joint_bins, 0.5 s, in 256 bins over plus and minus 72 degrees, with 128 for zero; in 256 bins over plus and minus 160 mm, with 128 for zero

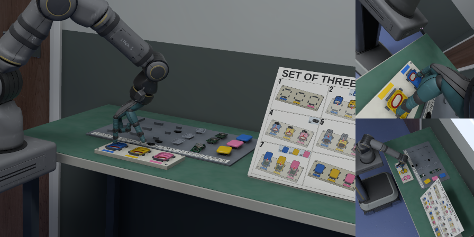R joints 78 29 37 106 1 67 -133, 317 -227 39, 0 -22 -98, 0 98 -22, 56, tips 13 -8 104, 13 84 105, 6 37 62. Torso joints 484. Base. Camera -993 -1041 503, 86 44 -25, 47 -88 6

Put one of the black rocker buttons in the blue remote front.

128 129 128 127 129 128 129 162 128 131 128 128 124 127 128 128 128 128 128 128 128
